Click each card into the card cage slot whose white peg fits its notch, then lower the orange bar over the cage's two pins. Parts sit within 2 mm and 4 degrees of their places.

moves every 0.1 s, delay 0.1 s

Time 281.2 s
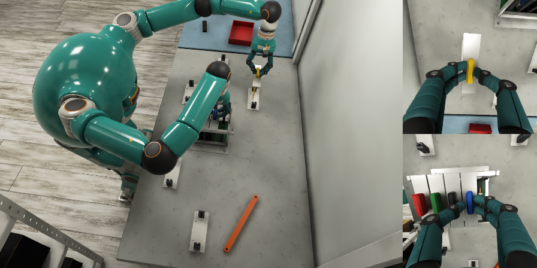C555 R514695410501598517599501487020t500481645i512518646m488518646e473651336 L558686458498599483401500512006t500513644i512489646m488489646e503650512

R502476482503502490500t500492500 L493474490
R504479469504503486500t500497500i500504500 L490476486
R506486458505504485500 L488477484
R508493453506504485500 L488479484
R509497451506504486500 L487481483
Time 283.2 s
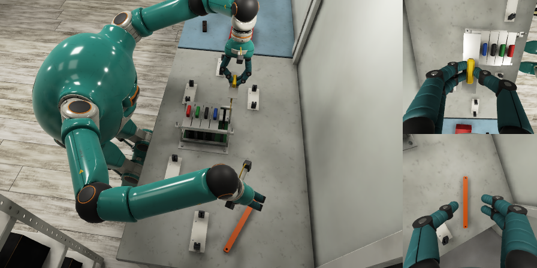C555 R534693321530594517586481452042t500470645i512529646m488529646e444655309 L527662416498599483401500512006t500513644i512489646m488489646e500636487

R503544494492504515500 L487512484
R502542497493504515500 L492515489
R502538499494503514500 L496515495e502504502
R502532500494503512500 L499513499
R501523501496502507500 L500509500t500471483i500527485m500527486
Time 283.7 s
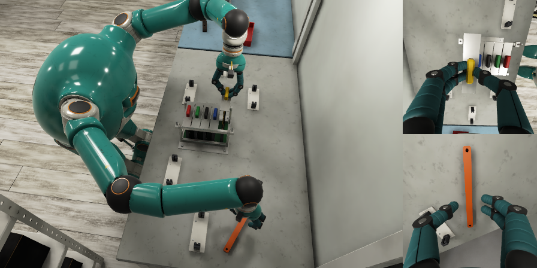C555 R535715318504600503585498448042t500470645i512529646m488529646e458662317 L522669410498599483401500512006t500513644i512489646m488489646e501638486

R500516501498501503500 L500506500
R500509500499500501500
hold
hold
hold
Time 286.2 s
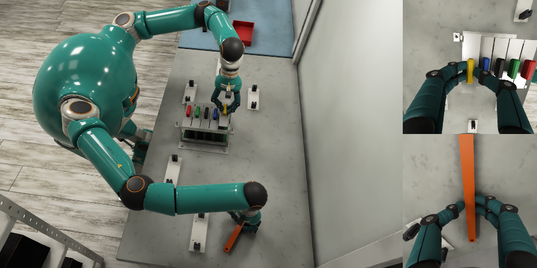C555 R535727318498600500585501447016t500483645i512516647m488516646e460667319 L523692410499599483401501511006t500513644i512490646m488489647e505650491

Rt500505498i500494498m500496499 L500515500
Rt500517492i500484494m500486494 L500514500
Rt500528484i500475489m500477489 L500511500
Rt500531481i500473487m500474487 L500513500
L500514500t500470481i500525486m500526486
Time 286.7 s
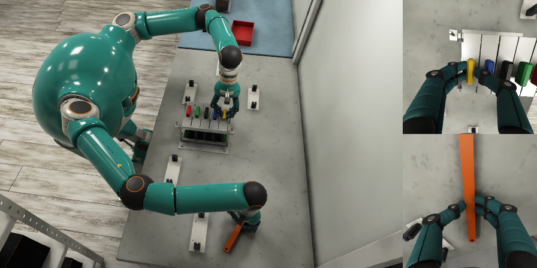C555 R534727318498600500585501447012t500486644i512515646m488515646e460667319 L523697410500598482401502511006t500513644i512490646m488489646e506653491

L500512500
L500507500
L500502500
L500498500
L500495500
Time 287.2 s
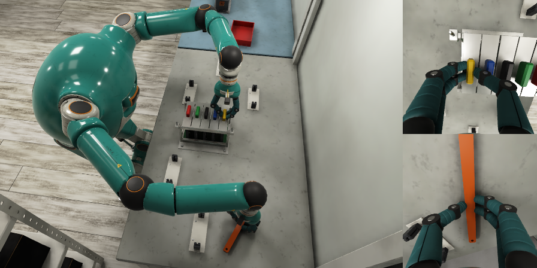C555 R535727318498600500585501447011t500486644i512515646m488515646e460667318 L523697410499599483401501511006t500513644i512490646m488489646e506653491

L500494500
hold
hold
R500493500 L500498500t500484492i500513494m500514494
R500485500 L500500500500500499500t500499500i500501500m500501500
R500473501 Lt500501500i500499500m500498500
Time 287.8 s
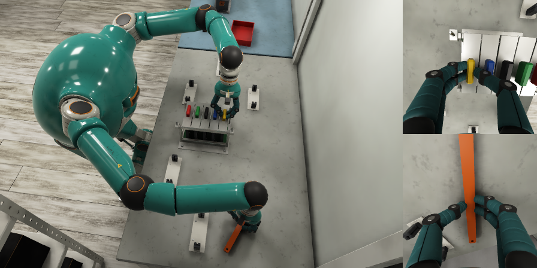C555 R535725318498600500585501447011t500486644i512515646m488515646e461665319 L523697410500599483401502511007t500514644i512489646m488489647e506652491

R498464502500499500500 Lt500502500i500497500m500497500
R496461509500493500500 L499497500t500503499i500496499m500496499
R493465518500487500500e495482498 L499493500t500509500i500490500m500490500
R491472524500484500500 L499489500t500514500i500488500m500488500
R490477527500483500500 L499487501499500500500t500510501
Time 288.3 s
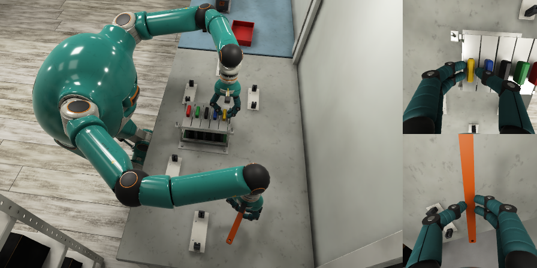C555 R532707325499600499592501461011t500486644i512515646m488515646e458657318 L523694410500599483401502511024t500521644i512481646m488480647e505651490

R489482528500482501500 L499485503498500500500t500507501
R489484528500481501500 L498482505496500499500t500504501m500498500
R490485526500481500500 L496481511493500498500t500499501e498491524
R491485525501482500500t500529483i500473487m500474487e497492500 L494482517491500498500
R491486524501482501500 L493486522490499499500
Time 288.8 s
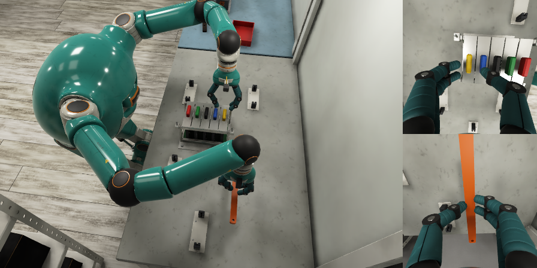C555 R526699339498600499600502495011t500486644i512515646m488515646e457654317 L521685414502596474401505511035t500527646i512475646m488475647e504647500

R492486523500482500500 L492489522489499498500t500499500
R492488522500482500500 L492494522489500498500
R492487521500482500500 L493494521489500498500
R492488520500482501500 L493495521489500498500
R492488520501481500500 L493497521489500498500
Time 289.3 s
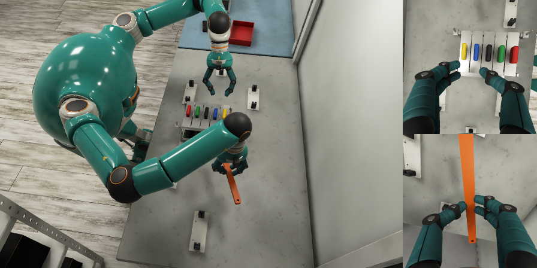C555 R522692351498600498596502529011t500486644i512515646m488515646e457651318 L517681425507589455401512509034t500526646i512475646m488475647e500650522

R492489521501481500500 L493497520490500499500
R492490521500482500500 L492497520490501499500
R492491521500482500500 L492497521489501498500
R492492522500482501500 L492497523489500498500
R492493522500482501500 L492497524489500498500
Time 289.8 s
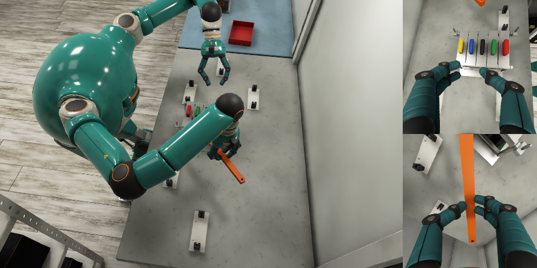C555 R517688362498600499580502560011t500486644i512515646m488515646e459650320 L512679436510578438402517506034t500526646i512475646m488475647e490654542

R491494523500482500500e504495505 L491497525489500498500
R491495524501482500500e502490505 L491497524491500498500
R491497525501482500500e502488506 L492496522492500499500
R490498526500482500500 L494498517494500499500
R489499528500481500500 L497499511496500499500
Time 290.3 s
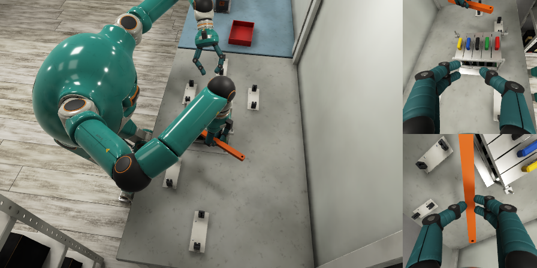C555 R512686375499600498555502583011t500486644i512515646m488515646e461646324 L508677447513566426402522503034t500526646i512475646m488475647e474654559

R489499529500481500500 L498499505
R489499530500482501500
R488499532500482501500
R487502533501482500500
R490508526501485500500
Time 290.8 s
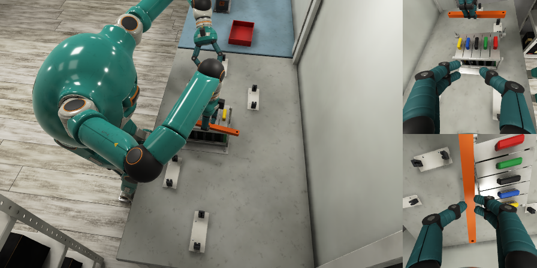C555 R505687392499600498523502597011t500486644i512515646m488515646e468647330 L507677449513565425403522503034t500526646i512475646m488475647e472654560

R493514517500489500500
R497513509500494500500
R499509503
R500504500e498498498
Re498496499
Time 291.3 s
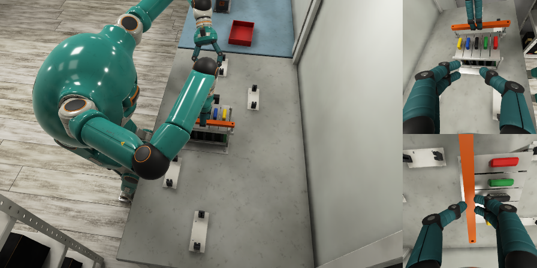C555 R503693396499600498513502599011t500486644i512515646m488515646e470649332 L507677449513565425403522503034t500526646i512475646m488475647e472654560

hold
Rt500528484i500473486
hold
hold
R501501499
R501503499501500501500
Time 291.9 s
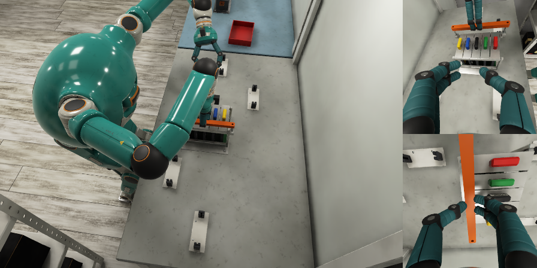C555 R503693396499600498513502599011t500486644i512515646m488515646e469649332 L507677449513565425403522503034t500526646i512475646m488475647e472654560

R501503499
R500502500500500500500
R500502500
R500502500
R500502500
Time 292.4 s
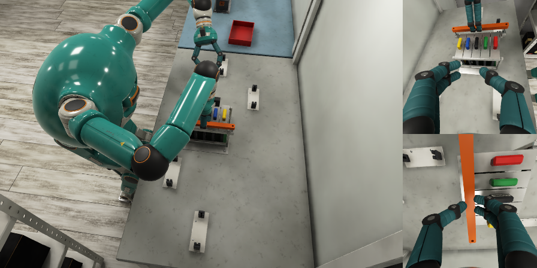C555 R504695396498600499513501599011t500486644i512514646m488515646e469650331 L507677449513565425403522503034t500526646i512475646m488475647e472654560

R500502500
R500502500
R500503500
hold
hold
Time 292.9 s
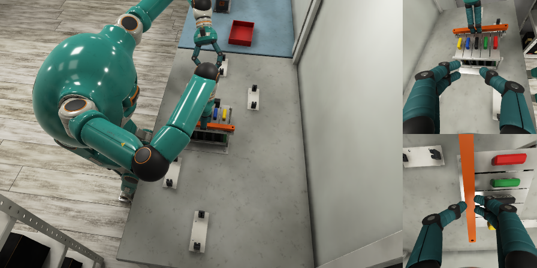C555 R504696396498600499513501599011t500486644i512515646m488515646e470651331 L507677449513565425403522503034t500526646i512475646m488475647e472654560

hold
R499501500
R499504500
R500506500
R500505500
R500503500
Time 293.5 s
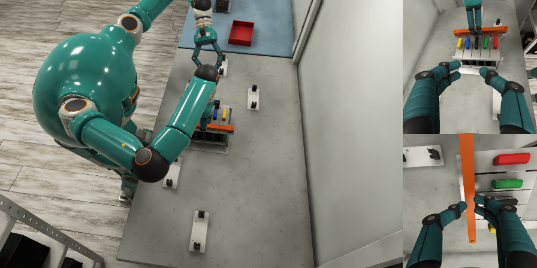C555 R504699396498600499513501599011t500486644i512515646m488515646e470652331 L507677449513565425403522503034t500526646i512475646m488475647e472654560

R500502500
hold
hold
R499500500t500522489i500479490m500479490
Rt500508497i500492497m500493497
Rt500499500i500501500m500501500
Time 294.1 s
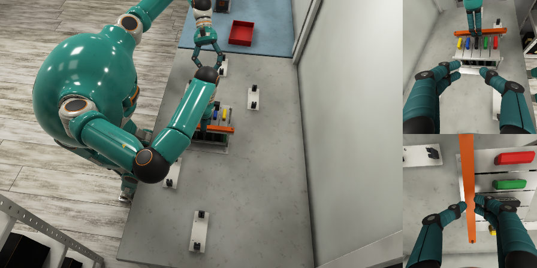C555 R504700396498600499513501599012t500486644i512515646m488515646e470652331 L507677449513565425403522503034t500526646i512475646m488475647e472654560

Rt500498500i500502500m500502500
Rt500497500i500503500m500503500
Rt500497500i500504500m500504500
R500495500t500494500i500507500m500505500
R500487500i500508500
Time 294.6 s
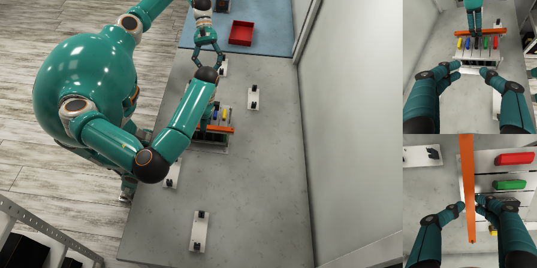C555 R503699396498600499513501599020t500481645i512518646m488519646e470652331 L507677449513565425403522503034t500526646i512475646m488475647e472654560

R500479499502501498500i500506500
R499475496505502495500i500501500
R497473488508504492500t500499501
R496475480511505490500
R495481475512505489500
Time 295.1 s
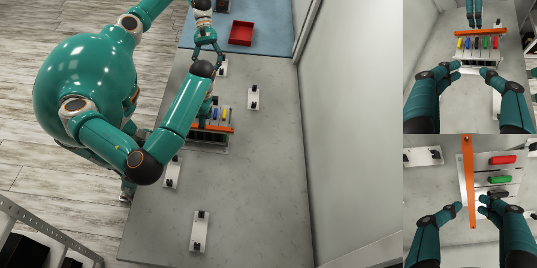C555 R503687393507599508517491598029t500477645i512523647m488522646e461648323 L507677449513565425403522503034t500526646i512475646m488475647e472654560

R495486474513505489500
R495490474513506489500
R495492474513506489500
R495494473512505489500
R495494472512505489500
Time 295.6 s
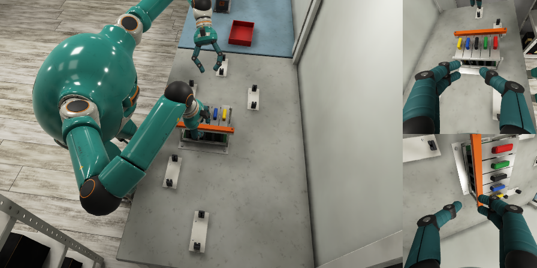C555 R501681379529591530522463590029t500476646i512523647m488522646e435650306 L507677449513565425403522503034t500526646i512475646m488475647e472654560

R495495472511505490500
R495495473510504491500
R496496479507503494500
R497496485505502496500
R499498493
